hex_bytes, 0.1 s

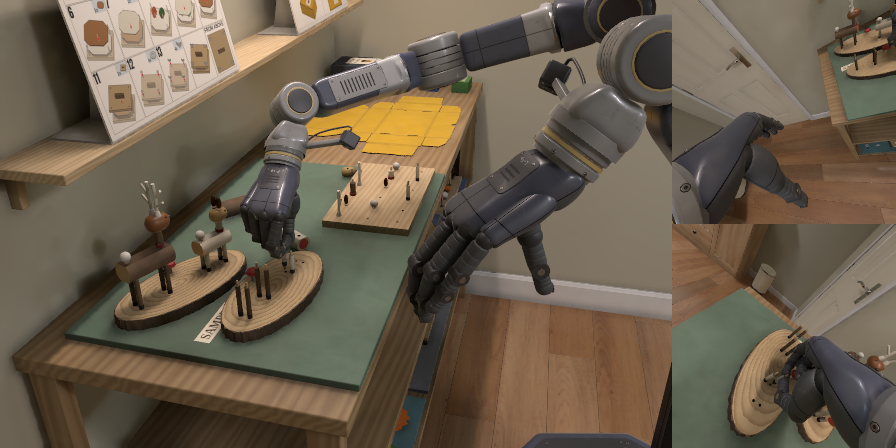R -102 505 889, -2 100 -8, -30 -8 -95, 0, tips 18 37 105, 19 55 107, 6 45 63, -10 43 56, -22 41 51. L 123 332 512, 0 100 0, 99 0 12, 96, tips 15 12 123, 21 -106 124, 4 -106 125, -13 -107 122, -28 -104 102. Base. Camera 565, -2 45 89, 100 3 0

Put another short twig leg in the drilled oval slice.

8027FA80F800800800FEA800800800800800800800800800800800800800800800800800800800800800000800800800800800800800800800800800800800800800800800800
